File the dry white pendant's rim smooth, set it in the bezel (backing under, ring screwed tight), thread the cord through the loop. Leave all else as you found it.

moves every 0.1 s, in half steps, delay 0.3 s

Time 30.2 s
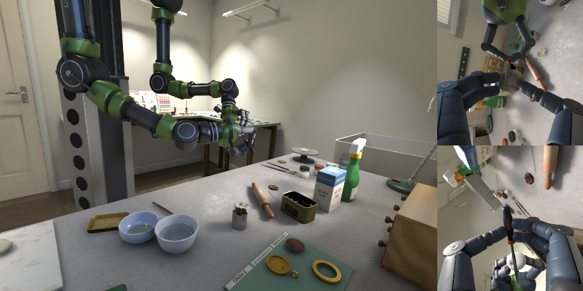C514 R530545421572545553438576520006t500487628i512510630m488510629e403494405 L525537440534542416456586526029t500523628i512477631m488477630e433494512

R502504492
R510510475
R494492509
R488486525
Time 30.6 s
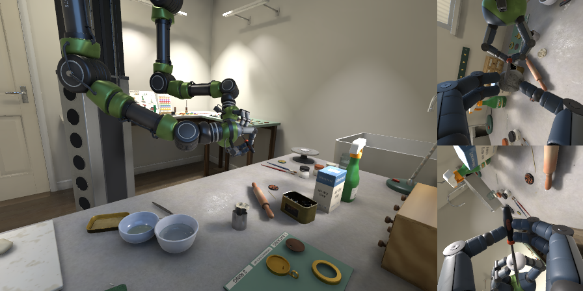C514 R531545421572545553438576520006t500487628i512510630m488510629e403494405 L525537440534542416456586526029t500523628i512477631m488477630e433494512

R503506493
R509512477 L496498501494492513500
R492492510 L497498499485480536500
R484484523 L500500500476470559500
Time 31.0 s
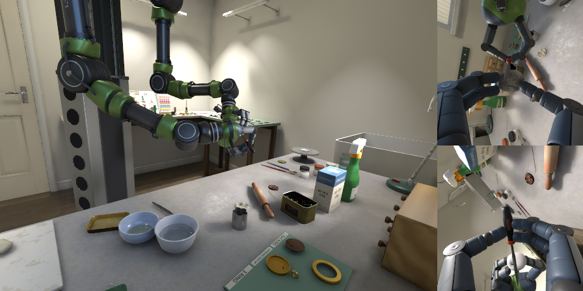C514 R531545421572545553438576520006t500487628i512510630m488510629e403494405 L525537440534542416456586526029t500523628i512477631m488477630e433494512

R501502490 L500498500471464572500
R510510475 L497498502472470564500
R494494509 L498498501483480543500
R488486525
